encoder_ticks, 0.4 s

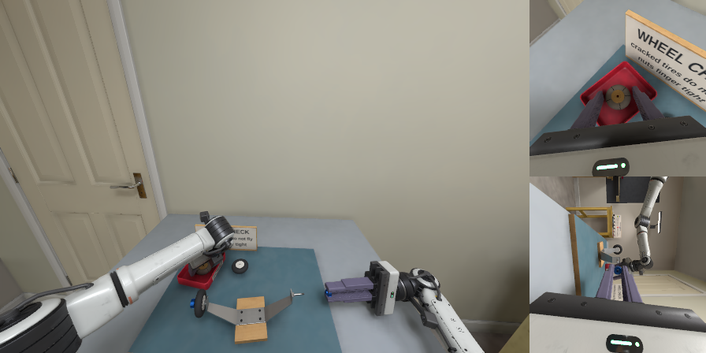R joints 16 27 16 69 -69 106 -168, 448 -252 92, 11 99 0, 15 -2 99, 18. L joints 72 5 -78 59 -144 88 86, 662 99 35, 45 30 -84, 55 -83 0, 69. Torso joints 377. Base. Camera 161 -18 537, 92 -19 -35, -20 -98 0
2232,2355,2224,2834,1267,3256,139,18,2869,2101,1164,2717,414,3044,3031,69,377,0,0,2048

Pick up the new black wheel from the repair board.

2232,2355,2225,2835,1267,3257,139,10,2887,2104,1172,2732,425,3067,3026,69,377,0,0,2048
